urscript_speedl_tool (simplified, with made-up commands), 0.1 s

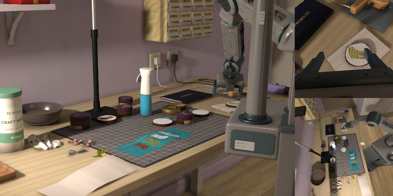R 360 447 1850, 3 75 67, 100 1 -5, 99. Camera 516, 0 25 97, 100 -1 0

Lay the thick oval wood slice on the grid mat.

speedl(in_tool([-0.038, -0.233, -0.037, 0.00, 0.00, 0.00]), a=5)
rq_move(32)
